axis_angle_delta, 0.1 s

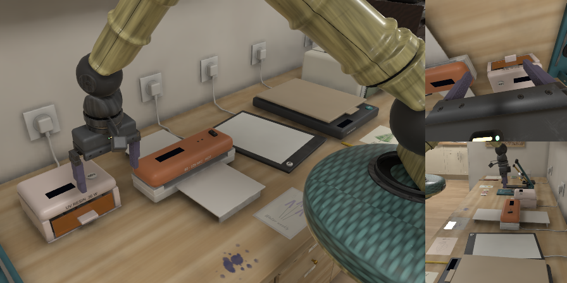R 528 303 148, 14 1 -99, -1 100 0, 110. Camera -72 572 581, 63 -59 -50, -69 -73 -1

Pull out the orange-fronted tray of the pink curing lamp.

position: 1.4 3.7 -0.7; rotation: 0.21 -0.94 0.27 1.9
